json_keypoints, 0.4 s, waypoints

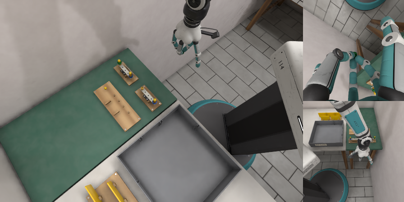R 406 -244 876, 0 0 -100, 93 36 0, 5, tips 0 -9 145, 90 -30 145, 7 9 145, -7 8 145, -90 -29 145. Camera 560 228 1458, -3 -37 -93, -100 -1 4
{"arm": {"points": [405.8, -244.8, 995.8, 393.9, -248.9, 875.8, 417.3, -239.9, 875.8], "thumb": [0.0, -8.9, 144.6], "index": [90.1, -29.5, 144.9], "middle": [7.2, 9.4, 145.2], "ring": [-7.2, 8.2, 145.2], "little": [-89.9, -28.7, 145.0]}}

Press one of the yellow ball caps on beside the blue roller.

{"arm": {"points": [406.0, -244.9, 1039.0, 396.4, -248.0, 919.0, 415.1, -240.9, 919.0], "thumb": [0.0, -1.9, 139.9], "index": [90.0, -29.6, 144.9], "middle": [2.5, 3.7, 141.2], "ring": [-2.8, 3.9, 141.0], "little": [-89.8, -28.6, 145.1]}}
